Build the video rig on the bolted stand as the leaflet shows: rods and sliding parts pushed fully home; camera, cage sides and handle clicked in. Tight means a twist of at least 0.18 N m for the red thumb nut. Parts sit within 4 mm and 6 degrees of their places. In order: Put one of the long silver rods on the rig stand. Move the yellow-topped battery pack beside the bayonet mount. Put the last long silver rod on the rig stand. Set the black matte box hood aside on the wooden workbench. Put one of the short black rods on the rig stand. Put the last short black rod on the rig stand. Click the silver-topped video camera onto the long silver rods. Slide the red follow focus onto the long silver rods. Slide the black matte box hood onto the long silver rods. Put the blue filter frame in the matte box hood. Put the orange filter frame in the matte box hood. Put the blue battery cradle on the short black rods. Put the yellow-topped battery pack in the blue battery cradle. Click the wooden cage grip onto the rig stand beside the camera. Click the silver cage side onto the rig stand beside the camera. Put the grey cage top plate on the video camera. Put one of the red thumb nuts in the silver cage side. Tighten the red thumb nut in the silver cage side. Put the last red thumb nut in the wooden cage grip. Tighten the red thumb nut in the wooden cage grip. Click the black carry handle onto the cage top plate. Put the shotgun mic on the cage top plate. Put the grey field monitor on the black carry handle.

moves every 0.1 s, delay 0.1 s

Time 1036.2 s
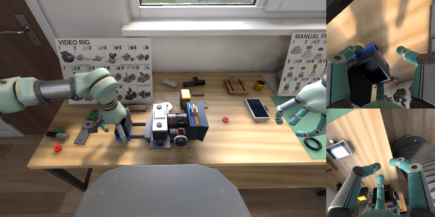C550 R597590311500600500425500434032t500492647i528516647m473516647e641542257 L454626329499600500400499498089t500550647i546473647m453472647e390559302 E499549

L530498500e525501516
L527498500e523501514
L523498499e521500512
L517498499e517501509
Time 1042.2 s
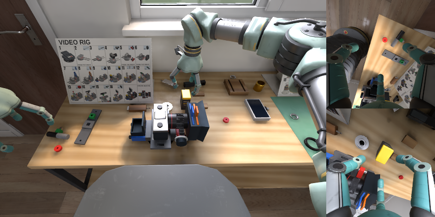C550 R523602370501600499600499499079t500453647i541524647m459524647e572536320 L397590307501600500422500563111t500564647i555468647m445468647e357541250 E499549

hold
hold
hold
hold
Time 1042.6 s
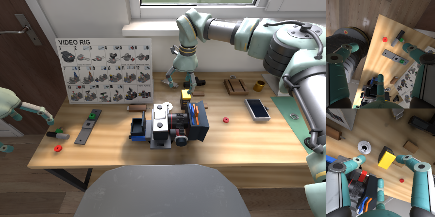C550 R520603372500600500600500500079t500453647i541524647m459524647e569537321 L397590307500600500422500563111t500564647i555468647m445468647e356541250 E499549

R501510499
R502521499500499500500
R502529499
R502529499
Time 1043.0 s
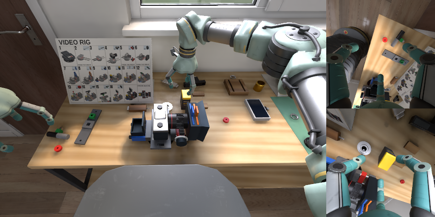C550 R520606372500600500600500500079t500453647i541524647m459524647e569539321 L397590307501600500422500563111t500564647i555468647m445468647e356541250 E499549

R502527499500499499500
R502523499
R501514498
hold
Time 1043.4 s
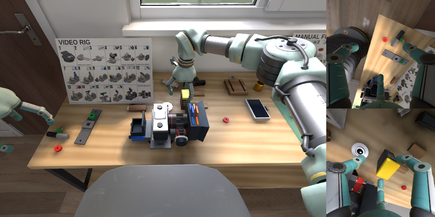C550 R521616372501600499600499501079t500453647i541524647m459524647e568545321 L397590307501600500422500563111t500564647i555468647m445468647e356541250 E499549

hold
R501499499
hold
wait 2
Rt500509500i493496500m507496500
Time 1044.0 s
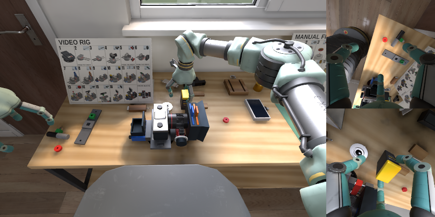C550 R520618372501600499600499501079t500453647i541524647m459524647e568546321 L397590307501600500422500563111t500564647i555468647m445468647e356541250 E499549

Rt500512500i490494500m510494500
Rt500512500i490494500m510494500
Rt500504499i494497499m506496499
Rt500514495i479488493m521488493
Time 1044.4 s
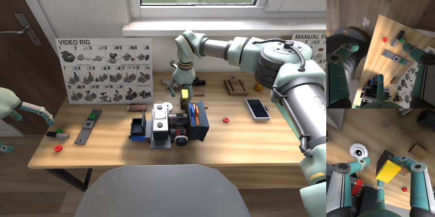C550 R520618372501600499600499501061t500464647i535520647m465519647e568546321 L397590307501600500422500563111t500564647i555468647m445468647e356541250 E499549

Rt500525489i464480482m536480482
Rt500526488i461480479m540480478
Rt500511495i466488484m534488484
Rt500480508i496508502m504508502
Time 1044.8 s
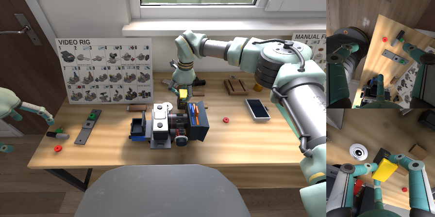C550 R520618372501600499600499501041t500484639i533509645m466508645e568546321 L397590307501600500422500563111t500564647i555468647m445468647e356541250 E499549

Rt500476509i496509502m504510502
Rt500478508i495510502m505510502
Rt500495502m508508501
Rt500503499i492505500m509505500
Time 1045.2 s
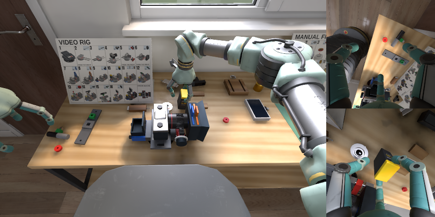C550 R520618372501600500600499501062t500461648i535517647m465517647e568546322 L397590307501600500422500563111t500564647i555468647m445468647e356541250 E499549

Ri491504499m510504499
Rt500503499i490502499m511501498
R501495498i489500499m512500498
R501485498i488499498m513498497
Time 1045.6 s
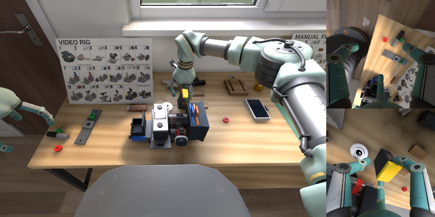C550 R520618372501600500600499501061t500466647i535521648m465522648e568546322 L397590307501600500422500563111t500564647i555468647m445468647e356541250 E499549

R501474499i487498497m514497497
R501466499501500501500i485497497
R501470498i485496496m515495496
R501481498i484495496m516495496
